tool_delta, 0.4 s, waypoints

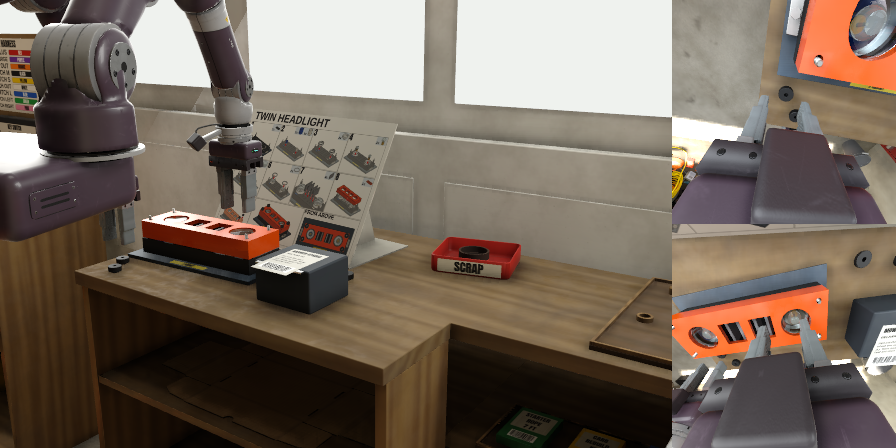R -193 344 1378, 0 100 1, 83 1 -56, 43. L -436 412 1400, 0 100 0, 83 0 -56, 43. Base. Camera 470, 0 27 96, 100 1 0

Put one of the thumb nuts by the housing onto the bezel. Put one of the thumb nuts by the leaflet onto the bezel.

R528647524499500500500 L503502510500501500500 B500500500
